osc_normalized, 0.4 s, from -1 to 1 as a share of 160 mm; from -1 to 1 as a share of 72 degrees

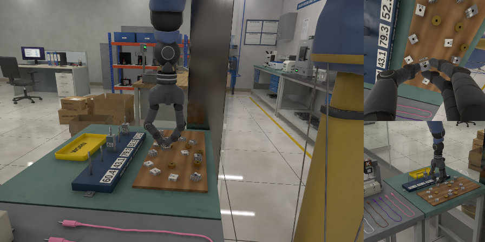R -38 -800 99, 0 -1 -100, -5 100 -1, 8, tips 0 -19 175, 15 20 178, -15 3 176. Base. Camera 629 -837 373, -94 12 -31, 12 99 3

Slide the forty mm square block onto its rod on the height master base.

[0.235, -0.586, 0.213, 0.002, 0.001, -0.200, 1.00, 0.000, 0.000, 0.000, 0.000, 0.000, 0.000, 0.000, 0.000, 0.000, 0.000, 0.000, 0.000]
